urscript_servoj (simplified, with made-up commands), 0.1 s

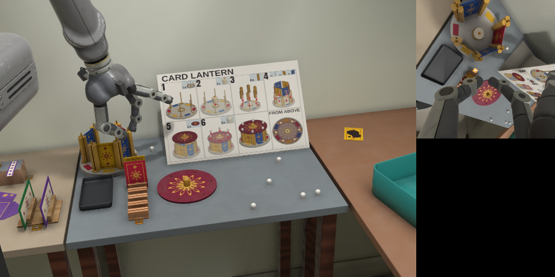R joints -9 61 -14 107 60 4 -19, 602 -74 139, 21 -15 -97, 74 -62 26, 10, tips 0 -18 175, 30 125 157, 0 16 178, -30 125 157. Torso joints 907. Camera -506 -407 688, 88 11 -46, 9 -99 -6
servoj([-0.1549, 1.0589, -0.2512, 1.8640, 1.0482, 0.0712, -0.3359])
rq_move(238)
set_thumb([0.000, -0.018, 0.175])
set_index([0.030, 0.125, 0.157])
set_middle([0.000, 0.016, 0.178])
set_ring([-0.030, 0.125, 0.157])
set_torso([0.907])

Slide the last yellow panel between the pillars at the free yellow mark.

servoj([-0.3752, 1.1406, -0.4864, 1.8322, 1.0295, 0.2723, 0.0231])
set_thumb([0.000, -0.017, 0.175])
set_ring([-0.030, 0.124, 0.158])
